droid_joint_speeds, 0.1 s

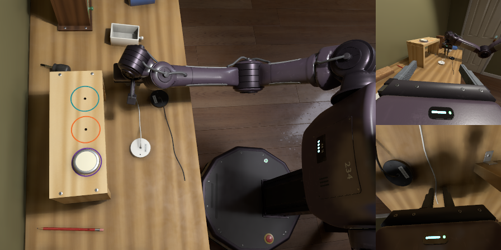R joints 35 13 -17 75 30 -110 -116, 601 -280 22, 2 -18 -98, 99 10 0, 22. L joints -26 47 36 114 -60 40 -139, 429 271 192, 47 -88 -7, -88 -47 2, 110. Torso joints 682. Camera 574 163 988, -15 -31 -94, -99 -3 17

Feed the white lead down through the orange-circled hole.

[-0.04, -0.01, 0.06, 0.01, 0.11, -0.02, 0.13, 0.80, 0.00, 0.00, 0.00, 0.00, 0.00, 0.00, 0.00, 0.00, 0.000]
